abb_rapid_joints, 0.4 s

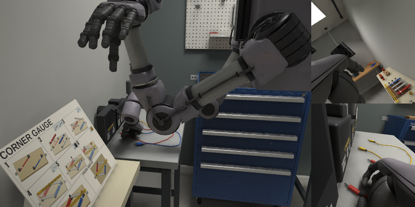R joints 20 -7 79 132 88 -64, 565 -252 4, 43 -12 -89, -31 -95 -3, 11, tips 15 28 108, 22 64 109, 5 44 74, -11 40 66, -27 38 59. L joints 48 -5 117 -81 -107 19, 407 406 497, 12 51 -85, -6 -85 -52, 96, tips 15 12 123, 26 -105 124, 5 -106 125, -16 -106 122, -40 -102 103. Torso joints 527. Base. Camera 227 880 571, 16 -93 -32, -99 -17 0
T_ROB_R: MoveAbsJ [20.1,-6.6,78.6,131.8,88.4,-63.7], vmax, fine, tool0;
T_ROB_R: g_MoveTo 11.0;
T_ROB_R: Set_thumb [15.4,28.1,108.4];
T_ROB_R: Set_index [22.5,64.5,109.3];
T_ROB_R: Set_middle [5.0,43.8,74.5];
T_ROB_R: Set_ring [-11.3,40.2,66.0];
T_ROB_R: Set_little [-27.0,37.6,59.4];
T_ROB_L: MoveAbsJ [47.9,-4.6,117.5,-80.9,-106.6,19.4], vmax, fine, tool0;
T_ROB_L: g_MoveTo 96.0;
T_ROB_L: Set_thumb [15.0,12.0,123.1];
T_ROB_L: Set_index [25.9,-105.4,124.4];
T_ROB_L: Set_middle [5.0,-106.2,125.3];
T_ROB_L: Set_ring [-16.1,-106.4,121.7];
T_ROB_L: Set_little [-39.7,-102.0,103.2];
Set_torso [526.7];
Set_base [0.0,0.0,0.0];

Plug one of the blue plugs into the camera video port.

T_ROB_R: MoveAbsJ [20.2,-6.5,78.0,132.1,88.0,-63.3], vmax, fine, tool0;
T_ROB_R: Set_thumb [15.5,28.1,108.5];
T_ROB_R: Set_index [22.5,65.2,109.4];
T_ROB_R: Set_middle [5.0,43.9,74.5];
T_ROB_R: Set_ring [-11.3,40.0,66.6];
T_ROB_R: Set_little [-27.0,37.6,60.2];
